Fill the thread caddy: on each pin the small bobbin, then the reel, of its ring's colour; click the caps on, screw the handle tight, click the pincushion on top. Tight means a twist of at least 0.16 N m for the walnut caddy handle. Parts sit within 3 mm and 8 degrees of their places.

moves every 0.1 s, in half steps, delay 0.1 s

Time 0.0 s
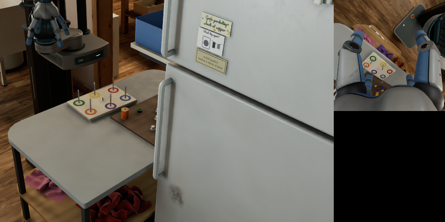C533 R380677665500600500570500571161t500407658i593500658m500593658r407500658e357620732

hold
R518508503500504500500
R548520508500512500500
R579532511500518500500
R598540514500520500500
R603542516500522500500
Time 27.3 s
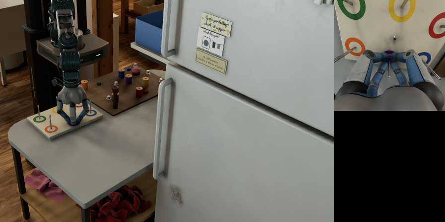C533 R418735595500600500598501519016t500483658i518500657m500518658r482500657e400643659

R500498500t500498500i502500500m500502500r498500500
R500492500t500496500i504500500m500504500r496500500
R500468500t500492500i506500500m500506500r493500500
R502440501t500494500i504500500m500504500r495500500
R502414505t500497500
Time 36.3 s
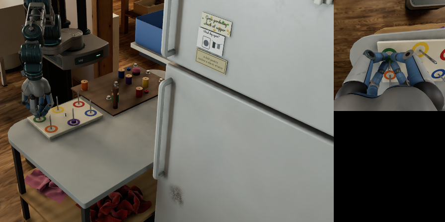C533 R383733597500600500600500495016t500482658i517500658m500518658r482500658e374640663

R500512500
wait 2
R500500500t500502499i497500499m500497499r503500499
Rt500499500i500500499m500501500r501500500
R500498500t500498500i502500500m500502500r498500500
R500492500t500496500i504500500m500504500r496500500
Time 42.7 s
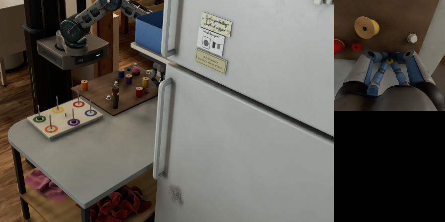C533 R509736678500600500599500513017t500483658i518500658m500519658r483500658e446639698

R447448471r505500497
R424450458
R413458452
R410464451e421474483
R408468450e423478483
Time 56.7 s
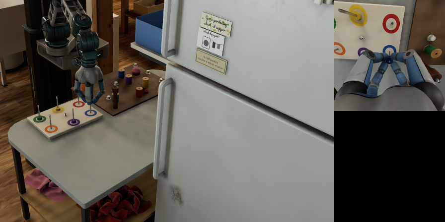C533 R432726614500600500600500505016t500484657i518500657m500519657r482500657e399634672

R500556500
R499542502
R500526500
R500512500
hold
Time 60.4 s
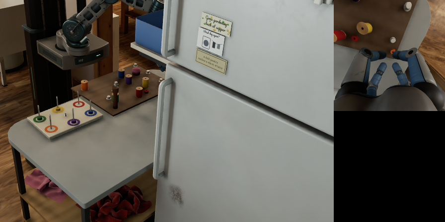C533 R515720693499600500595501532030t500476658i524500658m500525658r476500658e447636705

R508528507
R500518500
R498508499
hold
hold
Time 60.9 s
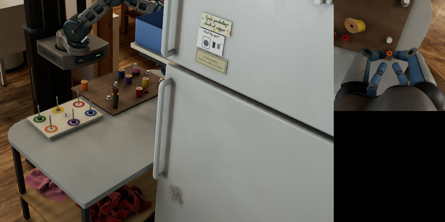C533 R516725694499600500594501533030t500476658i524500658m500525658r476500658e449637705

hold
R501520498
R503540497
R503550499
R502548501
R500538500
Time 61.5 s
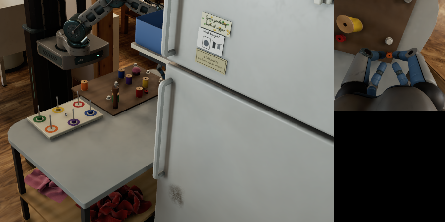C533 R517733693499600500594501533030t500476658i524500658m500525658r476500658e452640705

R500526500
R498512499
R500504500
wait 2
Rt500505500i494500500m500494500r505500500
hold
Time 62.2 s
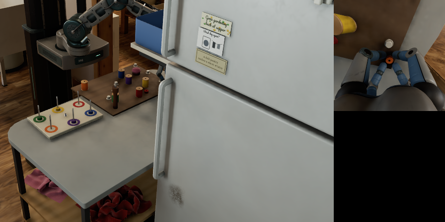C533 R517737693499600500594500533030t500476658i524500658m500525658r476500658e453641705

Rt500505500i494500500m500494500r505500500
Rt500505500i494500500m500499500r506500500
Rt500505500i494500500m500500499r505500500
R498502499500500500500t500501499i498500499m500496498r502500499
Rt500503498i494500497m500492497r506500497
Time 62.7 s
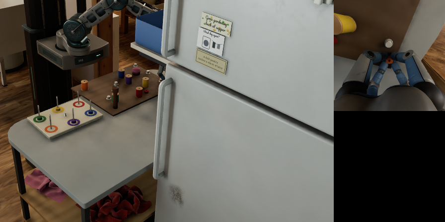C533 R517737693500600500594500533019t500483658i517500659m500521658r482500659e453641705

hold
Rm500495498
Rr505500497
hold
R500500500
R497488497
R494468493
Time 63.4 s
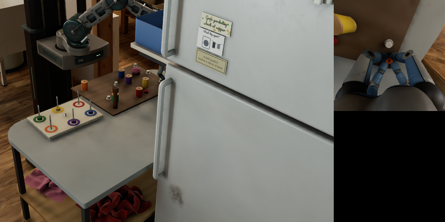C533 R516737693500600500594500533017t500482657i517500658m500518657r482500657e452641705

R478452479
R456442458500502500500
R437444440
R429450432500504500500
R428458432500504500500
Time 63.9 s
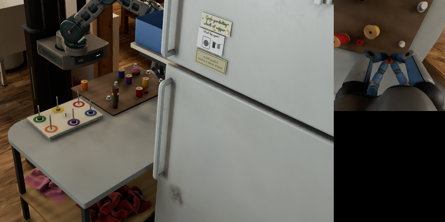C533 R505723682500600500595500531017t500482657i517500658m500518657r482500657e439633700

R426460431
R424460428499504502500
R424460428
R424462428501504503500i494499497m500497499r505499498
R424464428502504501500
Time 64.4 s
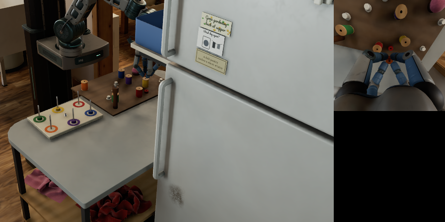C533 R485713663500600500596500528017t500482657i517500658m500518657r482500657e423627694

R423468426500504500500i494499497r505499498e445494475
R423470426499504502500i495499497r505499498
R421474425i495499497r505499498
R423478426500504500500i495499498r505499498
R421482425500504500500i495499498r506499498
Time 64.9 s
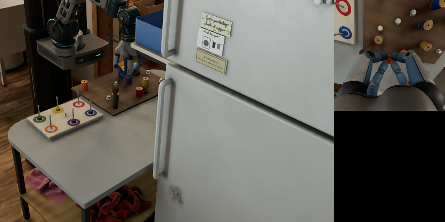C533 R464705643500600500597500525017t500482657i517500657m500519657r482500658e410626688

R420484424499504502500i495499498r506499498
R421488425499504502500i494499498r505499498
R421492425500504500500i494499498r505499498
R418496424500504500500i494499497r505499497
R420500423499504502500i494498497r505498498
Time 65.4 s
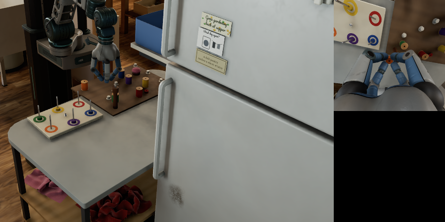C533 R443702623500600501598500522017t500482657i517500658m500519658r482500658e401627681

R422502423499504502500i494498497r505498498
R421506425498504499500i495498498r505498498
R420510424498504499500i495498497r506498497
R420512424i495498497r506498497e474534451
R422516423499504502500i495498498r505498498e474542450
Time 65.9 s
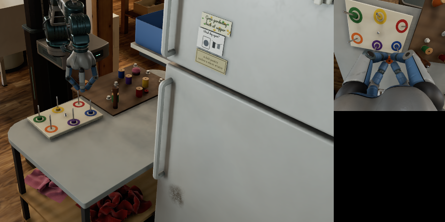C533 R422704603500600501598500519017t500482657i517500657m500519658r482500658e395633669

R421518425i495498498r505498498
R425520428498504499500i495498498r505498498
R429520432498504499500i494498498r505498498
R437522440i494498498r505498498
R452526452499502502500i495498498r505498498
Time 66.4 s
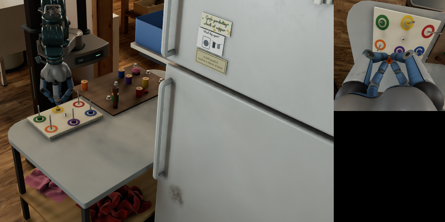C533 R402709585500600501599500515017t500482657i517500658m500519658r482500658e389647655

R470528467497502501500i495498497r505498497
R489530485i495498497r505498497
R497524497i495498498r505498498
R502512501500500500500i495498498r505498498
R502504501i495498498r505498498
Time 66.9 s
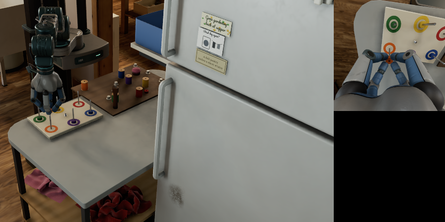C533 R399715581499600500599501515017t500482657i517500658m500519658r482500657e388652652

Ri495498498r506498498
Ri495498498r506498498
Ri495498498r505498498
Ri494498498r505498498
Ri494498498r505498498
R500508500i495498498r505498498
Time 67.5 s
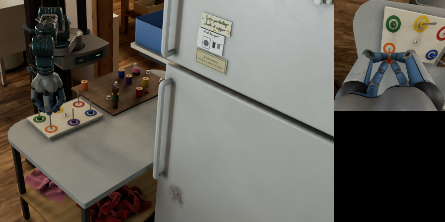C533 R398716581499600500599500515017t500482657i517500658m500519658r482500658e388652652

R500518500i495498497r505498498
R500524500i495498497r505498498
R500526500i495498497r505498497
R500540500i495498498r505498498
R500556500t500502499i495498498r505498498
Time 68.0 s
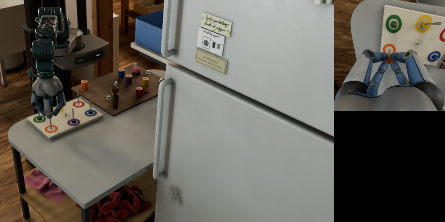C533 R398721581499600500599501514017t500482657i517500658m500519658r482500658e388652652

R502562501i495498498r505498498
R500556500i494498498r506498498
R500542500t500503499i495498498r505498498
R500526500i495498497r505498497
R500512500i495498497r505498497
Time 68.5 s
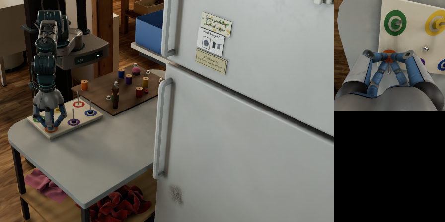C533 R398735581499600501599501514017t500482657i517500658m500518657r482500658e388655650

Ri495498498r505498498
Ri495498498r505498498
Ri495498498r505498498
Ri495498498r505498498
Rt500501499i497499499m500498499r503499499
R500500500t500500499i501500500m500499500r501500500
R500498500t500498500i502500500m500502500r498500500
Rt500496500i504500500m500505500r496500500
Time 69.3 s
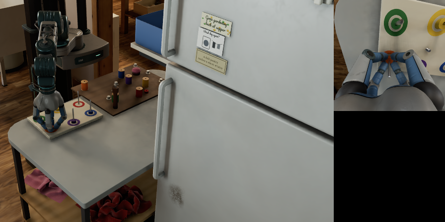C533 R398735581499600500599500515019t500481657i519500658m500519658r481500658e387655650

R500480500t500489500i511500499m500511499r489500499
R502450501t500487500i514500500m500513500r486500500
R502420507i511500500r489500500
R502406516500502500500m500505500r495500500
R506414534500504500500i502500500e494450534
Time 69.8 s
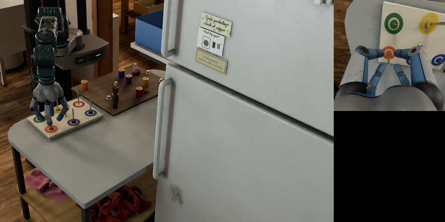C533 R399721582500600500599500514046t500467657i532500658m500532657r468500658e388649653

R512438554500506500500e488440549
R516464577502508501500
R519488595502508501500
R523502607503510499500
R522506611501510498500
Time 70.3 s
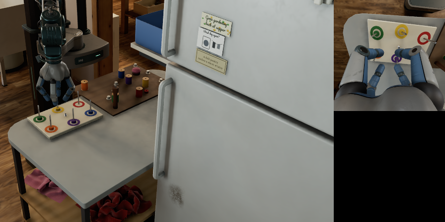C533 R403712603499600500600501507047t500467657i533500658m500533657r468500657e384632671

R522506611501510498500
R524506612502510501500
R524508612502510501500
R524508612503510499500
R522506611503510499500
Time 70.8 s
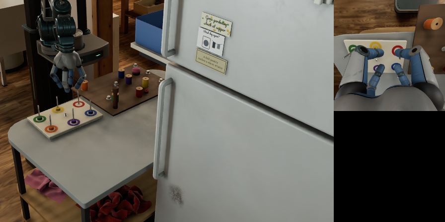C533 R409714632500600499600500498047t500467657i533500658m500533657r468500657e380621693

R525506610503510499500
R525508610503510499500e473488560
R525508610503510499500e470492555
R521510598502510501500e474496546
R520518578502508501500
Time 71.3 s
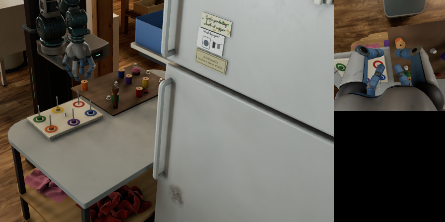C533 R415717660500600499599500488047t500467657i533500658m500533657r468500657e373617709

R512524552
R506528524504502500500
R502526507
R502516501
hold
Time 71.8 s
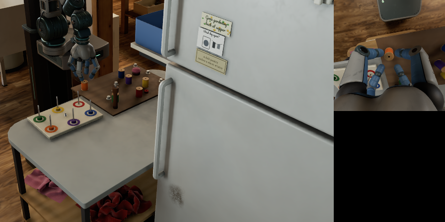C533 R416723667500600500599500486047t500467657i533500658m500533657r468500657e374618710

hold
hold
R501516496
R502534494
R501542496e517504472
R501540498e512506475
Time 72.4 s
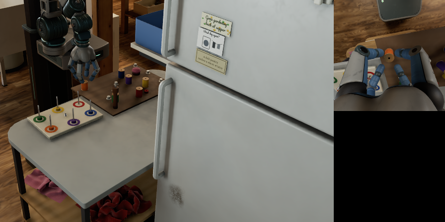C533 R417727667500600501599500486047t500467657i533500658m500533657r468500657e377618706

R498532499498500499500e510506480
R500522500
R500510500
R499504502
hold
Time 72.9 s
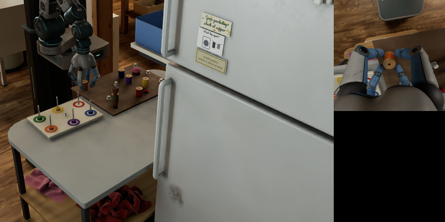C533 R417734666500600500599500486047t500467657i533500658m500533657r468500657e379619703

hold
hold
Rt500505500i495500500m500496500r505500500
hold
Rt500505500i494500500m500496500r505500500
Rt500505500i494500500m500496500r505500500
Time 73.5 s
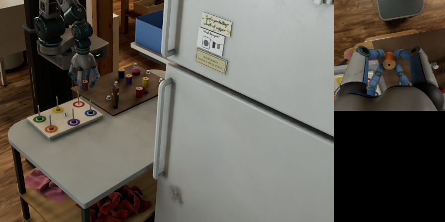C533 R417734667500600500599500486040t500471657i529500658m500530657r472500657e379619703

Rt500505500i494500500m500496500r505500500
Rt500505500i494500500m500496500r505500500
Rt500505500i494500500m500496500r505500500
Rt500501500i499500500m500496500r500500499
Rt500502499i496500498m500498499r504500498
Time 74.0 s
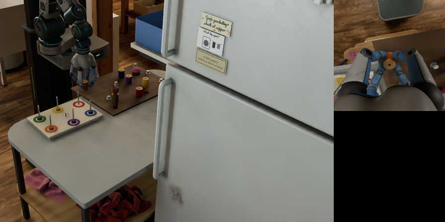C533 R417733667500600500599500486029t500477658i523500659m500525658r476500658e379619703

Rt500505497i491500496m500493497r509500496
R500486496t500508496i486500494m500489495r513500495
R500462489t500508496i486500493m500488494r513500494
R494444470i487500494m500488495
R488438442m500489495
R481442416
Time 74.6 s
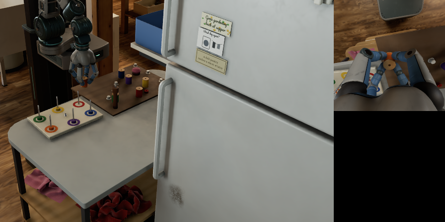C533 R416725662500600500599500486027t500478657i522500658m500524657r477500657e375618705

R478450402t500507497
R478456395
R478462393
R477468391
R477472391
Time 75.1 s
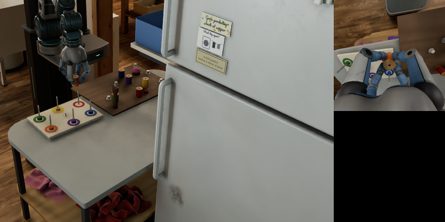C533 R410713636500600501599500486027t500478657i522500658m500524657r477500657e379621693

R475476390
R475480390
R478484389
R478488389
R478492389
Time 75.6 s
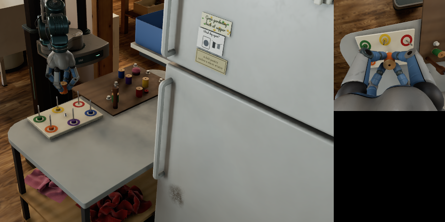C533 R404707607500600501599500486027t500478657i522500658m500524657r477500657e383631672

R478496389
R479504402
R485514422
R490522447
R499528474
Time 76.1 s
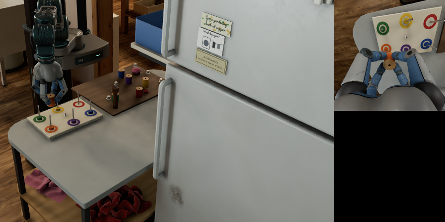C533 R398707583500600501599500486027t500478657i522500658m500524657r477500657e388651652

R503526493
R500514500
hold
hold
hold
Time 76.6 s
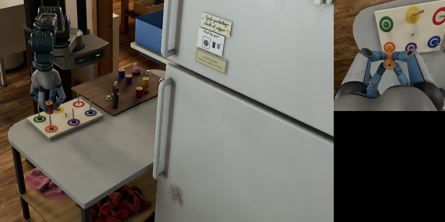C533 R398712581500600500599500486027t500478657i522500658m500524657r477500657e388651652

hold
R502508501
R501518503
R499522502
R498522499
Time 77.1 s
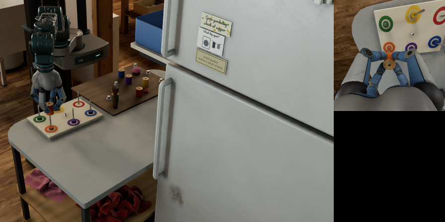C533 R399714581500600500599500486027t500478657i522500658m500524657r477500657e388651653

R500534500
R500548500
R500552500
R500546500
R500534500
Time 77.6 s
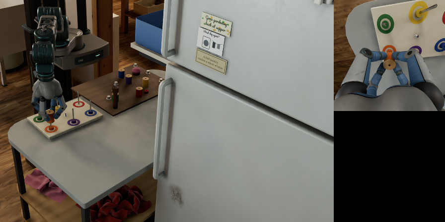C533 R398725581500600500599500486027t500478657i522500658m500524657r477500657e387652652

R500522500
R502510501
hold
hold
hold
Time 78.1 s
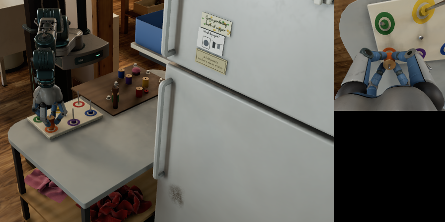C533 R398729581500600500599500486028t500477657i522500658m500524657r477500657e387653652

Rt500505498i490500495m499491496r509500496
R500498500t500502500i497500499m500497499r503500499
Rt500499500i501500500m500501500r499500500
R500492500t500497500i503500500m500503500r497500500
R500466500t500495500i505500500m500505500r495500500
R501434503t500491500i511500500m500509500r491500500
R508412512t500493500i509500500m500506500r493500500
R519408522500498500500i505500499r496500500
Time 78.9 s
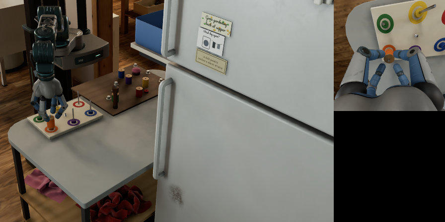C533 R399717582500600500599500486045t500468657i531500658m500532657r468500658e388649653

R537422542
R552442560502496501500
R564464574502494501500
R572482581502494501500
R575494584502494501500
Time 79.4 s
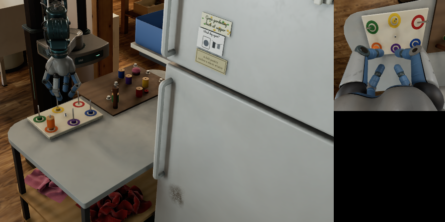C533 R413703598500600499600500490047t500467657i532500657m500533657r467500658e392635667

R574496586502494501500e511464556
R572498585501494498500e508470552
R572500585501494498500e513472550
R575502584503494499500e517478545
R575502584502494501500
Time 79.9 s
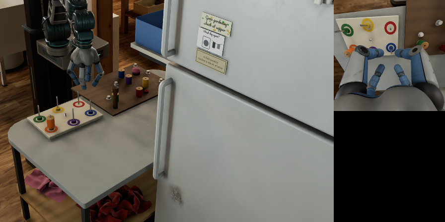C533 R433703620500600499600500495047t500467657i533500657m500533657r467500658e396626681

R572506585502494501500
R575508584503494499500
R575510584503494499500
R575510584501494498500
R572514585500494500500
